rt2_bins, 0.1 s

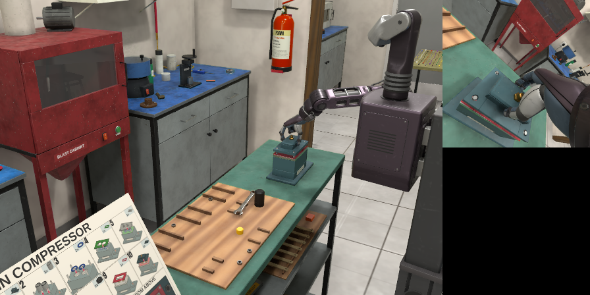R 475 -296 137, -1 -3 -100, 100 9 -2, 41, tips 12 12 105, 20 66 105, 5 66 105, -9 36 47, -18 35 43. Base. Camera -214 1130 775, 54 -75 -39, -81 -58 0

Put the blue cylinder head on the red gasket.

0 128 129 126 128 128 128 171 128 128 128 128 128 128 128 128 128 128 128 128 128 128 128 128 128 128
